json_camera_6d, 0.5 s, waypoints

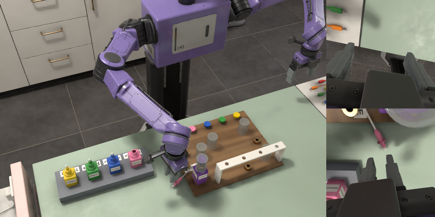R 27 225 1219, -6 69 72, 52 64 -57, 22. L 561 -132 1482, 0 68 73, -91 30 -28, 94. Base. Camera 1971, 0 -68 -73
{"right": {"position": [0.027, 0.225, 1.219], "rotation": [0.849, -0.344, 0.401, 0.525, 0.635, -0.567], "gripper": 0.022}, "left": {"position": [0.561, -0.132, 1.482], "rotation": [0.411, 0.665, -0.624, -0.912, 0.299, -0.281], "gripper": 0.094}, "base": [0.000, 0.000, 0.000]}

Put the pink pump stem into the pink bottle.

{"right": {"position": [0.036, 0.234, 1.219], "rotation": [0.664, -0.552, 0.504, 0.748, 0.483, -0.456], "gripper": 0.022}, "left": {"position": [0.561, -0.132, 1.482], "rotation": [0.411, 0.665, -0.623, -0.912, 0.300, -0.281], "gripper": 0.094}, "base": [0.000, 0.000, -0.001]}
